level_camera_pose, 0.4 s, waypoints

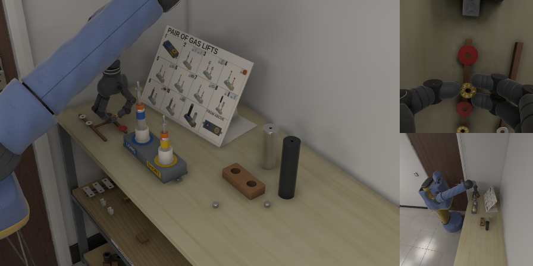R -298 1085 1661, -1 100 0, -81 -1 -59, 14, tips 0 -20 159, 15 15 160, -15 18 160. Base. Camera 1114, 0 57 82, 100 0 0
R425771665499600500419499441014t500500500i500500500m500500500 B500500500

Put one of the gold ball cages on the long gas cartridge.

R434736647499600500419499441012t500502499i500499500m500498499
